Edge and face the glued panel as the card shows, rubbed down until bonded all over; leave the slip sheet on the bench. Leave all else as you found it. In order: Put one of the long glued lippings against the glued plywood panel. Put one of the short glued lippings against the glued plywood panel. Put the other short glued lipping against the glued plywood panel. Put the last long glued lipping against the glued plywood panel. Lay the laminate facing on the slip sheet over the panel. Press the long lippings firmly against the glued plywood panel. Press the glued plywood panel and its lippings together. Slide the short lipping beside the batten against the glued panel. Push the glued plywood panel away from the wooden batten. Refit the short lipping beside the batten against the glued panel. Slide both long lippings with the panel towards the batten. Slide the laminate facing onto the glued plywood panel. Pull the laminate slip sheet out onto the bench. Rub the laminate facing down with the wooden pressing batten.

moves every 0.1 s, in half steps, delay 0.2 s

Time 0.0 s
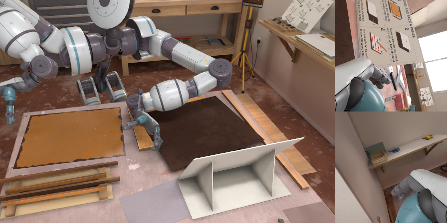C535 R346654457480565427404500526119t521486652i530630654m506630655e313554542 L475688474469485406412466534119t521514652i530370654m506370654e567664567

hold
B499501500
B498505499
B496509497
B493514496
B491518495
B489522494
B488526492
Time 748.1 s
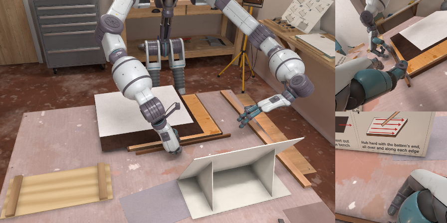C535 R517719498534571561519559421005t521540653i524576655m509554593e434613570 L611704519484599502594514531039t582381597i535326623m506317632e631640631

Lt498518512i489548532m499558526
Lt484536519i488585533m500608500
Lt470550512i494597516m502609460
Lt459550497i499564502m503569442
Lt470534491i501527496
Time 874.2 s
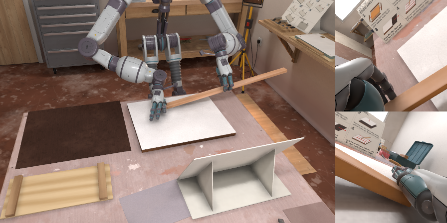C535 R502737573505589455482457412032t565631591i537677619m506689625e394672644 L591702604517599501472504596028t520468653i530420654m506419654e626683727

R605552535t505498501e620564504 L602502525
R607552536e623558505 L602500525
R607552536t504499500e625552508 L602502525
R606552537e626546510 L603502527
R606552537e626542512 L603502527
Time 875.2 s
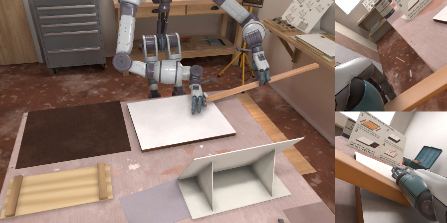C535 R555737589506589455481457412032t564631591i537677619m506689625e444690645 L644702620517599501472504596028t519468653i530420654m506419654e651655759

R532552513 L527502504
Rt505498501
Rt506497501
Rt506497501 L499504494
Rt506497501 L498504496
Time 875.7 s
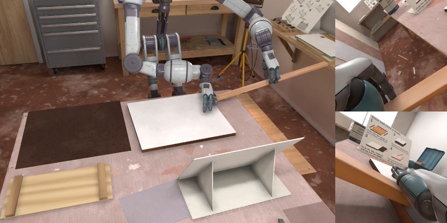C535 R565737592506589455481457412032t567630591i537677619m506689625e451691646 L654702624517599501472504596028t519468653i530420654m506419654e653650762

R499552512 L495504503
R495552521 L490504512
R487552534 L484502520
R474550541 L470502525
R446550526t503498500e472506511 L442502510
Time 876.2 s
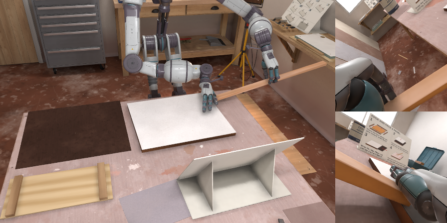C535 R563737595505590457480458411034t570629591i537677619m506689625e450692648 L652702628517599501471504596028t519468653i530420654m506419654e653649765

R418550503t501499500e445498500 L415502489
R398550482t499500500e426492497 L394502471
R389550471t501500501e418486496 L384502462t507472492
R387550467t500500501e417480497 L383502458
R386550465t497501501e416478500 L384502460
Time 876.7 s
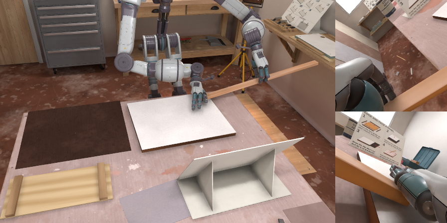C535 R544737595504589455481456412033t570629590i537677619m506689625e431690647 L633702626517598501471504596028t517468653i530420654m505419654e648659761

R385550466t497500501e418476503 L383502463
R385550466t497500501e420474504 L383504463
R384550465e422472507 L384502460
R384550465t497501501e426470510 L384502460
R385550466t497501501e429468511 L384500460
